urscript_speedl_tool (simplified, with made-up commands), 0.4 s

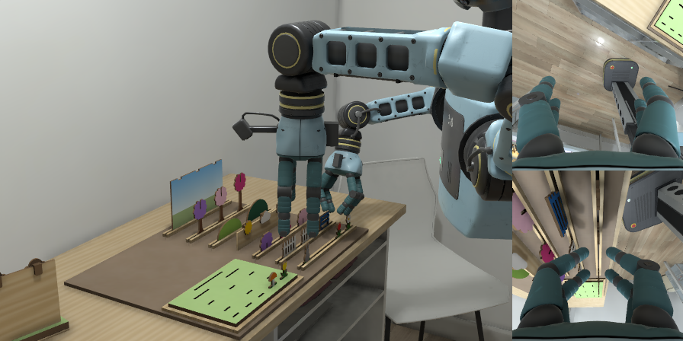R 184 581 1567, -20 92 -33, 85 -1 -52, 22, tips 18 -19 131, 19 19 131, -19 19 131, -19 -19 131. L 59 341 916, 0 100 0, 11 0 99, 112, tips 19 66 131, 19 -66 131, -19 -66 131, -19 66 131. Base. Camera 676, 0 30 95, 100 1 0

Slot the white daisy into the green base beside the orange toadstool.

right: speedl(in_tool([0.075, 0.003, 0.000, 0.02, 0.00, -0.01]), a=5)
right: rq_move(204)
right: set_thumb([0.000, 0.000, 0.000])
right: set_index([0.000, 0.000, 0.000])
right: set_middle([0.000, 0.000, 0.000])
right: set_ring([0.000, 0.000, 0.000])
left: speedl(in_tool([0.000, 0.000, 0.000, 0.00, 0.00, 0.00]), a=5)
left: rq_move(0)
left: set_thumb([0.000, 0.000, 0.000])
left: set_index([0.000, 0.000, 0.000])
left: set_middle([0.000, 0.000, 0.000])
left: set_ring([0.000, 0.000, 0.000])
set_base([0.000, 0.000, 0.000])
